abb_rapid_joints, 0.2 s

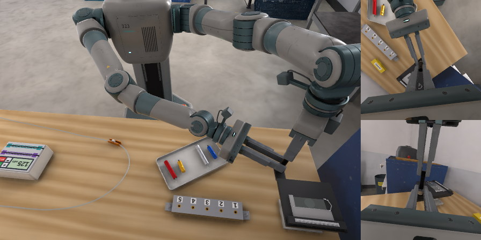R joints 78 -22 -78 40 -138 8 27, 792 441 102, 56 82 -11, 83 -56 0, 18. L joints 108 24 -94 21 92 -103 -135, 794 444 162, 4 1 -100, -75 67 -3, 13. Torso joints 496. Camera 1063 158 635, -65 1 -76, 5 100 -3
T_ROB_R: MoveAbsJ [77.6,-21.8,-77.6,39.8,-138.1,8.5,27.5], vmax, fine, tool0;
T_ROB_R: g_MoveTo 17.8;
T_ROB_L: MoveAbsJ [107.6,24.4,-94.0,21.3,92.1,-103.2,-135.2], vmax, fine, tool0;
T_ROB_L: g_MoveTo 12.8;
Set_torso [495.9];

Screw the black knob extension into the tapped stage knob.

T_ROB_R: MoveAbsJ [77.5,-21.9,-77.4,39.5,-138.5,8.4,27.4], vmax, fine, tool0;
T_ROB_R: g_MoveTo 0.0;
T_ROB_L: MoveAbsJ [107.5,25.5,-92.8,23.7,91.1,-103.1,-154.1], vmax, fine, tool0;
T_ROB_L: g_MoveTo 9.1;
